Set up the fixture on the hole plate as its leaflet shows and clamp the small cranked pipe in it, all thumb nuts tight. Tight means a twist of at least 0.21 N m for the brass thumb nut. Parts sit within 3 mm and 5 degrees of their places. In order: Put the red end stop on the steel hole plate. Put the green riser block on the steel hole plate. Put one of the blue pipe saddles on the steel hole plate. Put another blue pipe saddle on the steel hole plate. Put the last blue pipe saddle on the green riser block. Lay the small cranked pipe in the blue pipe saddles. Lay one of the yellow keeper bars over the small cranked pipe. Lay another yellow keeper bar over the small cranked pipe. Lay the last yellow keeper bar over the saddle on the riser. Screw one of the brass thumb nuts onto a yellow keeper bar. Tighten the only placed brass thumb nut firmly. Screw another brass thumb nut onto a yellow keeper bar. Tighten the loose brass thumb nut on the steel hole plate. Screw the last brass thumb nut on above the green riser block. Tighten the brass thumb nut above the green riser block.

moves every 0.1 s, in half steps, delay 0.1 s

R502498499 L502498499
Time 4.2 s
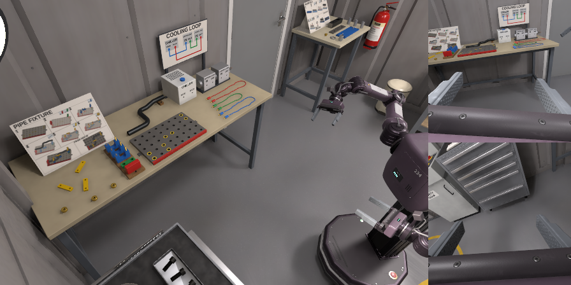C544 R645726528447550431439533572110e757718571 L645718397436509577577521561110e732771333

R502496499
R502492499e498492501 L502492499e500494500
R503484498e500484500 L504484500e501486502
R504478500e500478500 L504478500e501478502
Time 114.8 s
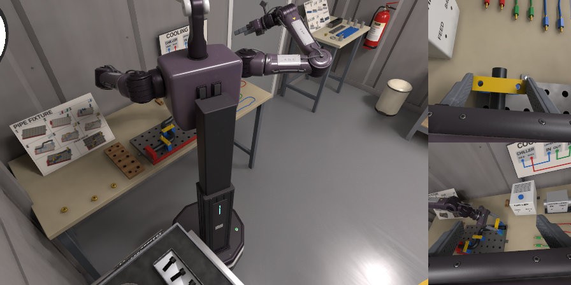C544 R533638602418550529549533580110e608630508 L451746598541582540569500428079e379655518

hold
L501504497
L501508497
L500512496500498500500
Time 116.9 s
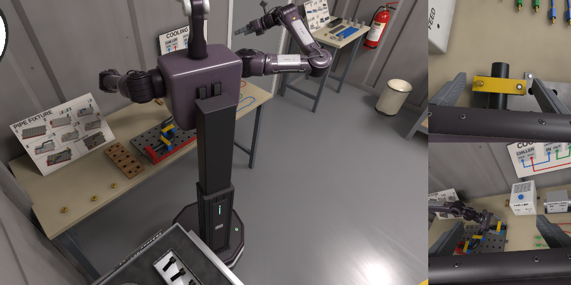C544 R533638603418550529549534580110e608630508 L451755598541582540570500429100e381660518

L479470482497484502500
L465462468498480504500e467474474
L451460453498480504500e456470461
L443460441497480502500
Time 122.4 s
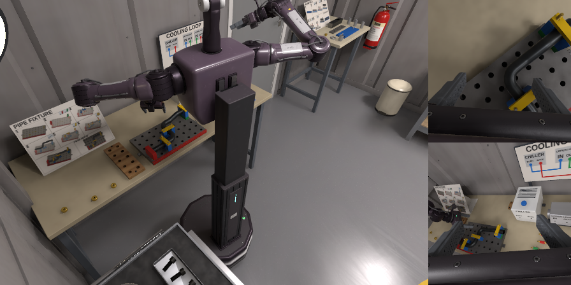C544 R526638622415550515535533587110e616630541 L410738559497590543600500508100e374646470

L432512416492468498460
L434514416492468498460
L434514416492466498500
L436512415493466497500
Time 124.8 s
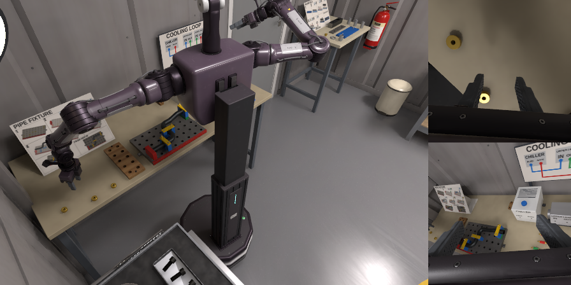C544 R526638621415550515535533587110e616630542 L333759442492600500495500600048e389636426

L457516411500468493500
L461514416500468493500
L471510436501468494500
L482506457502472496500
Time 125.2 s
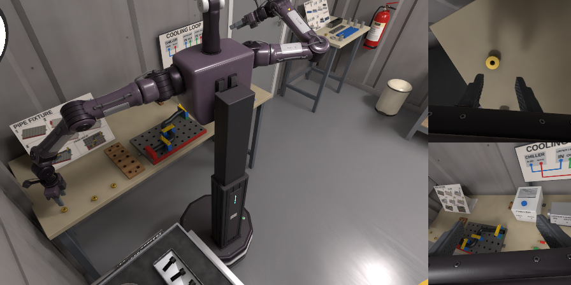C544 R526638621415550515535533587110e616630542 L324762426498600499473500596048e385641433

L493500478501484497500
hold
hold
hold
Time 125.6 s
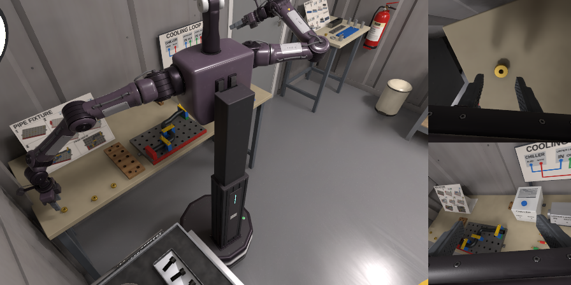C544 R526638621415550515535533587110e616630542 L323762422500600500463500593048e383644437

hold
hold
L504498502
hold
L506498501
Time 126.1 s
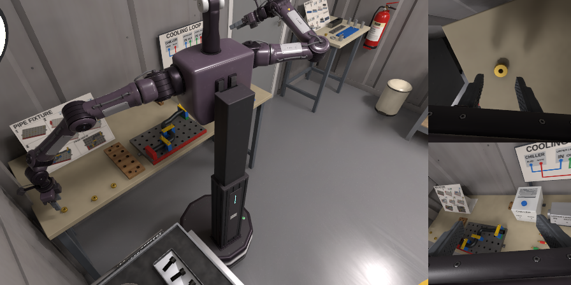C544 R526638621415550515535533587110e616630542 L323762423500600500463500593048e383644437

L504498500
hold
hold
L503510501
L501526502
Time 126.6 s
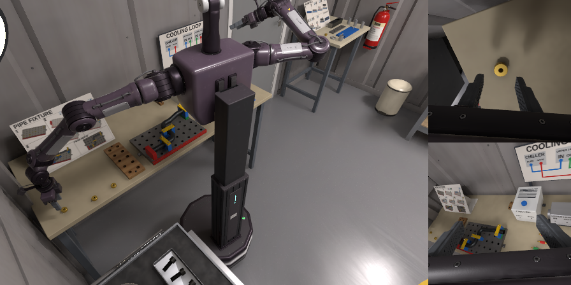C544 R526638621415550515535533587110e616630542 L323762423500600500463500593048e383644437

L501540502
L504550502
L504544502
L503530501
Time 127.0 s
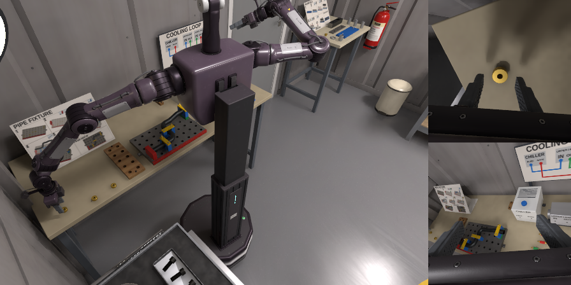C544 R526638621415550515535533587110e616630542 L323772424500600500463500593048e382653443

L502518499
L502514499
R504500500 L504510500
hold
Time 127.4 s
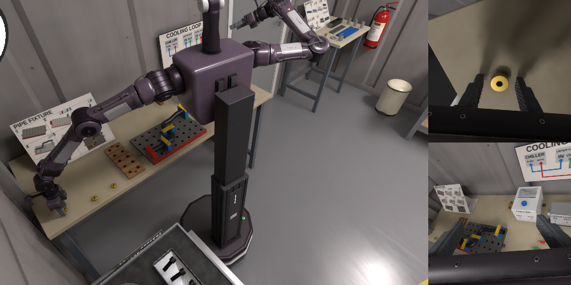C544 R526638621415550515535533587110e616630542 L323777424500600500463500593048e383658444

hold
L500498500500500500470
hold
hold
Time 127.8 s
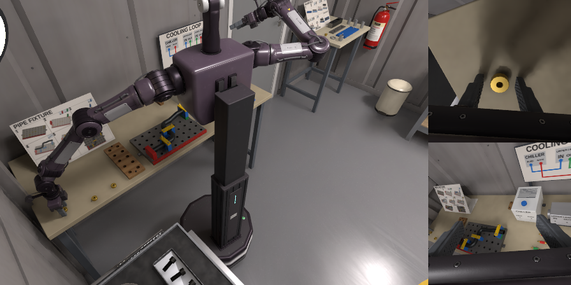C544 R526638621415550515535533587110e616630542 L323777424500600500463500593048e383658445

hold
hold
hold
hold
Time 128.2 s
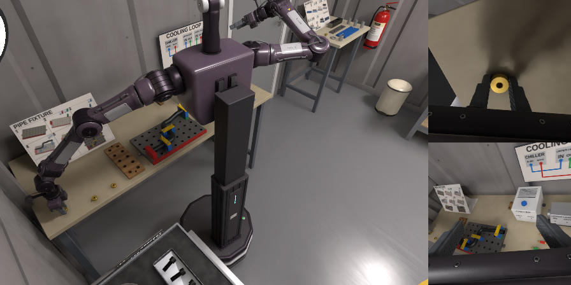C544 R526638621415550515535533587110e616630542 L323777424500600500463500593026e383658445

hold
L508478512501492502500
L517460527501482502500
L534454549500480500500
L549454573499482498500
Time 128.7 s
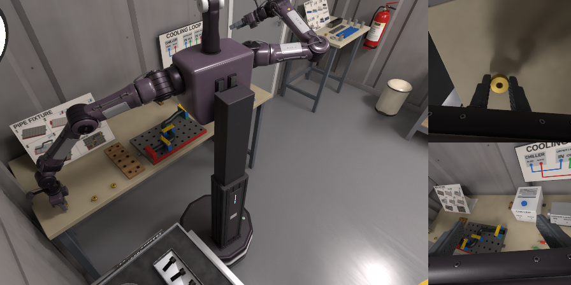C544 R526638621415550515535533587110e616630542 L325772428499600500455500589026e382651441

L557458585499482498500
L558464587502482499500
L559468585502482499500
L563472583500480500500
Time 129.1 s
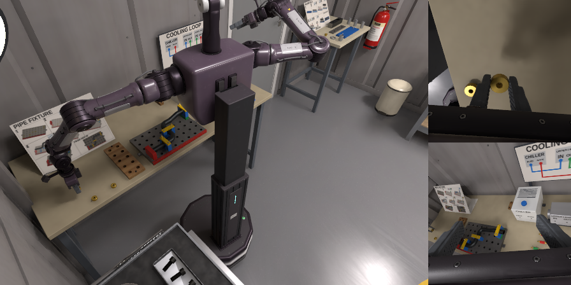C544 R526638622415550515535533587110e616630542 L339763449499600500442500581026e387638430

L564476582500480500500
L566478581501482497500
L568478580501482497500
L570478579500482500500
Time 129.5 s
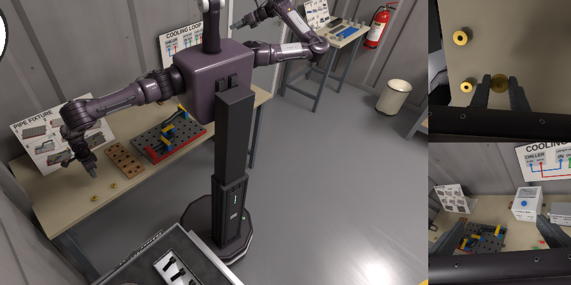C544 R526638622415550515535533587110e616630542 L354758468500600500430500572026e388636427

L573482577500482500500
L575484576502480499500
L575484576502480499500
L575484573500482500500
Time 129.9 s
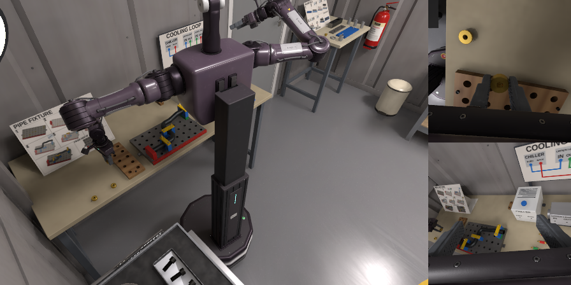C544 R526638622415550515535533587110e616630542 L370754485500600500420500560026e387637430

L577486572500482500500
L580488573500480500500e473518546
L580488570499480498500e468516558
L582488569499482498500e468516568
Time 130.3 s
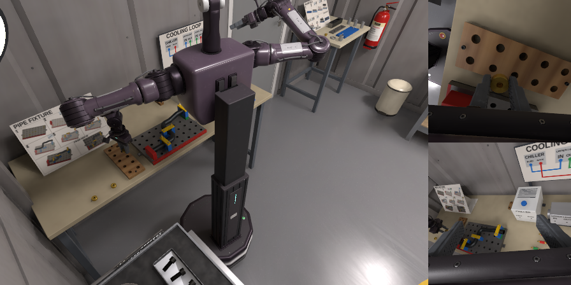C544 R526638622415550515535533587110e616630542 L388751501500600499412500548026e381641440

L582490569502482499500
L583492566502482499500
L584492565500480500500
L586494564500480500500
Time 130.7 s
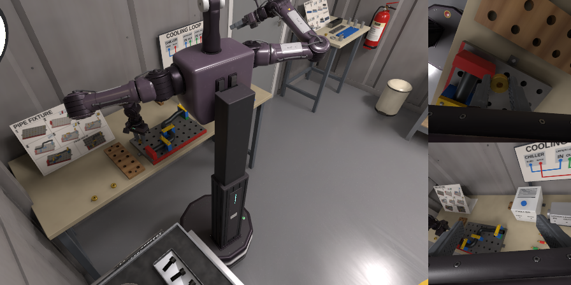C544 R526638622415550515535533587110e616630542 L406750516500600500406500535026e376646458

L585498562500480500500e494530609
L580502558500482500500e504528609
L563506547500482500500
L545512530501482497500
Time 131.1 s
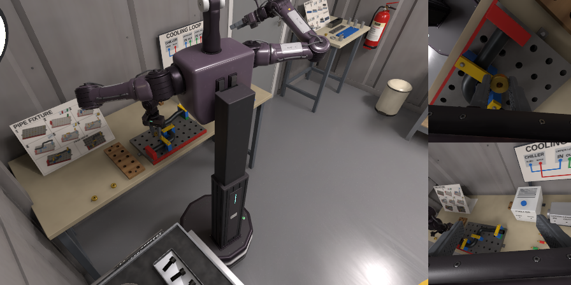C544 R526638622415550515535534587110e616630542 L423750530499600499402500521026e376653481

L522508512502488499500
hold
hold
hold
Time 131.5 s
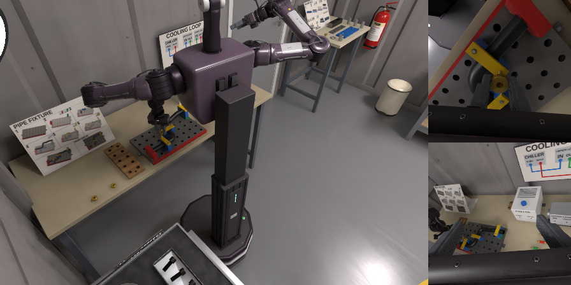C544 R526638622415550515535533587110e616630542 L426751531500600500401500516026e377655483

hold
hold
L499500498
L498500497
